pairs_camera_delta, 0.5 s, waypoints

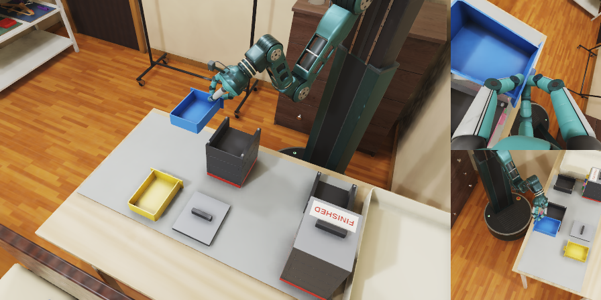R -41 -181 1040, -60 33 73, 45 -62 65, 0, tips 0 -11 153, 6 3 150, -6 3 150. Base. Camera 900, 1 -66 -76

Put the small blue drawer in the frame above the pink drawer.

position x=+130 y=+40 z=-39 rotation rx=+5.2 ry=-4.2 rz=+4.3 grip=+18 thumb thumb_x=+0 thumb_y=+25 thumb_z=-16 index index_x=-23 index_y=-13 index_z=-19 middle middle_x=+23 middle_y=-13 middle_z=-18 | base forward=+0 left=+0 turn_left=+0.0
